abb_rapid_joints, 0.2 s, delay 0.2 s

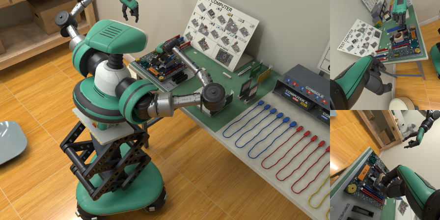R joints 119 47 -80 131 90 -57 -3, 417 20 956, 35 5 -93, 5 100 7, 1, tips 15 39 125, 25 54 126, 7 55 126, -10 43 56, -22 42 51. L joints 1 97 43 98 127 -88 -41, 457 366 1024, 0 0 -100, -49 87 0, 28, tips 15 -17 124, 15 -77 126, 7 -43 74, -10 -40 66, -21 -39 59. Torso joints 126. Base. Camera -412 -952 1964, 43 51 -74, 76 -65 -1
T_ROB_R: MoveAbsJ [118.8,46.8,-80.1,130.7,90.2,-56.9,-3.4], vmax, fine, tool0;
T_ROB_R: g_MoveTo 0.8;
T_ROB_R: Set_thumb [15.1,38.6,124.6];
T_ROB_R: Set_index [24.5,53.6,126.2];
T_ROB_R: Set_middle [6.9,55.2,125.6];
T_ROB_R: Set_ring [-10.0,43.4,55.7];
T_ROB_R: Set_little [-22.0,42.0,50.7];
T_ROB_L: MoveAbsJ [1.0,96.6,42.8,98.3,127.2,-88.3,-40.8], vmax, fine, tool0;
T_ROB_L: g_MoveTo 28.3;
T_ROB_L: Set_thumb [14.9,-16.8,124.0];
T_ROB_L: Set_index [15.4,-76.8,125.6];
T_ROB_L: Set_middle [6.7,-43.5,74.2];
T_ROB_L: Set_ring [-10.0,-40.3,65.8];
T_ROB_L: Set_little [-21.1,-38.9,59.4];
Set_torso [126.1];
Set_base [0.0,0.0,0.0];

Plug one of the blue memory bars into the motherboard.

T_ROB_R: MoveAbsJ [115.7,48.3,-82.4,133.9,84.7,-55.3,-1.8], vmax, fine, tool0;
T_ROB_R: g_MoveTo 0.0;
T_ROB_R: Set_thumb [18.1,55.6,118.6];
T_ROB_R: Set_index [21.6,43.2,122.2];
T_ROB_R: Set_middle [6.0,47.8,122.0];
T_ROB_R: Set_ring [-10.2,43.6,55.6];
T_ROB_R: Set_little [-21.3,41.2,51.2];
T_ROB_L: MoveAbsJ [1.0,96.5,42.8,98.4,127.1,-88.3,-40.7], vmax, fine, tool0;
T_ROB_L: Set_thumb [15.0,-16.3,124.0];
T_ROB_L: Set_index [15.4,-77.3,125.6];
T_ROB_L: Set_middle [6.7,-43.5,74.3];
T_ROB_L: Set_ring [-10.0,-40.2,65.5];
T_ROB_L: Set_little [-21.6,-38.9,59.0];
